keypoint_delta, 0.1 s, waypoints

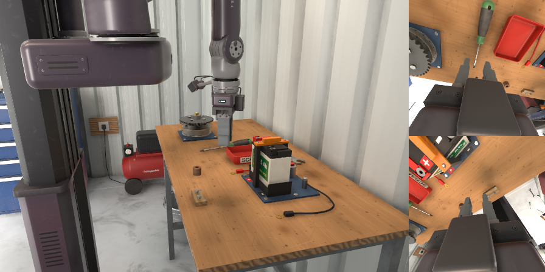R 52 236 704, 0 100 1, -25 1 -97, 27. L 62 270 1045, 0 100 0, 32 0 -95, 34. Base. Camera 395, 0 31 95, 100 1 0

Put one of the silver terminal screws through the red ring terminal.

R450556487480500494518499501 L500500500500500500500500500 B500499500
